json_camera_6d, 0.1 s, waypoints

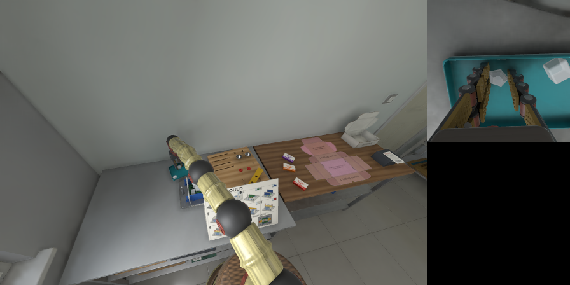R -273 183 1168, -2 70 72, 88 -33 34, 27. Base. Camera 1833, 0 -72 -70
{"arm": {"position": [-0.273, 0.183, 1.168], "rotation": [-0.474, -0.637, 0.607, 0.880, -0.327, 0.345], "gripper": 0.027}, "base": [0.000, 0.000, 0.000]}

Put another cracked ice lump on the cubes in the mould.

{"arm": {"position": [-0.272, 0.176, 1.161], "rotation": [-0.465, -0.637, 0.615, 0.885, -0.321, 0.336], "gripper": 0.021}, "base": [0.000, 0.001, 0.000]}
